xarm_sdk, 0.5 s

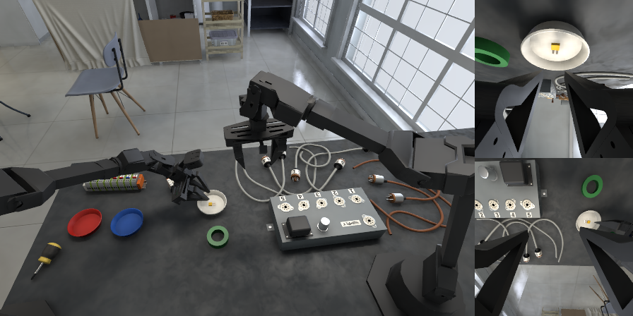R 334 -116 1041, 0 -4 -100, -5 100 -4, 66. L 391 22 860, -11 -69 -71, 99 -13 -3, 27. Camera -79 -11 1472, 71 -9 -70, -13 -99 0
right.set_servo_cartesian([334.1, -115.8, 1040.8, -177.9, -0.2, -177.3])
right.set_gripper_position(850)
left.set_servo_cartesian([390.9, 22.3, 859.5, -178.0, 44.4, 83.8])
left.set_gripper_position(348)

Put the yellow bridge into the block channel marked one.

right.set_servo_cartesian([334.0, -116.0, 1040.6, -177.9, -0.2, -177.3])
left.set_servo_cartesian([390.5, 20.5, 851.1, -177.9, 44.7, 83.9])
left.set_gripper_position(349)
